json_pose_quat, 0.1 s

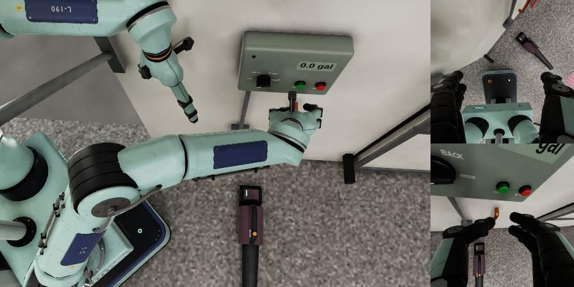R 799 -306 943, 64 23 -73, 57 -78 26, 28, tips 0 -26 177, 15 24 178, -15 24 178. L 545 -60 1030, 0 0 -100, 0 -100 0, 152, tips 0 92 177, 15 -91 178, -15 -91 178. Camera 373 -430 1746, 22 24 -94, 75 -66 0
{"right": {"position": [0.799, -0.306, 0.943], "rotation": [0.009, 0.869, 0.332, 0.367], "gripper": 0.028, "thumb": [0.000, -0.026, 0.177], "index": [0.015, 0.024, 0.178], "middle": [-0.015, 0.024, 0.178]}, "left": {"position": [0.545, -0.060, 1.030], "rotation": [0.001, 1.000, 0.000, 0.002], "gripper": 0.152, "thumb": [0.000, 0.092, 0.177], "index": [0.015, -0.091, 0.178], "middle": [-0.015, -0.091, 0.178]}}

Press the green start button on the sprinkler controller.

{"right": {"position": [0.799, -0.305, 0.943], "rotation": [0.008, 0.869, 0.332, 0.368]}}
